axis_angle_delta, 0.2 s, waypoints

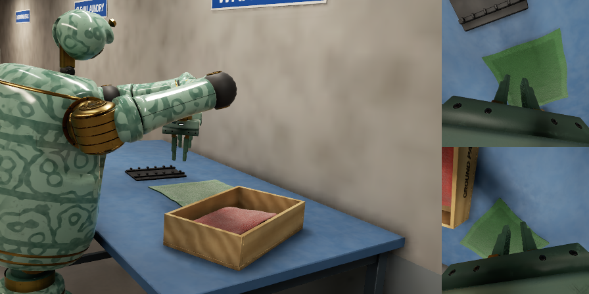R 457 18 167, -2 0 -100, -81 58 2, 22. L 583 190 167, 1 0 -100, 81 -59 1, 22. Base. Camera -305 -1223 496, 58 79 -20, 81 -58 6

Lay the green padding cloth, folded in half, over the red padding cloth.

right position: 2.4 -0.6 -1.2; rotation: 0.00 0.01 1.00 4.7; gripper: 4.3
left position: 0.5 0.1 -1.3; rotation: 0.00 0.01 1.00 4.5; gripper: 4.4
base: 0.0 0.0 0.0
